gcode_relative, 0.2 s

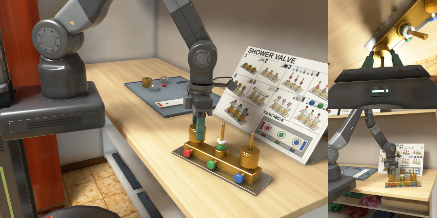R 413 -283 878, 0 0 -100, -26 -97 0, 46. Base. Camera 53 -951 1258, 33 86 -38, 94 -34 2

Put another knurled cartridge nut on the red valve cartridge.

G91 G1 X0.0 Y0.0 Z0.0 A0.0 B0.0 C-0.4 S56.2
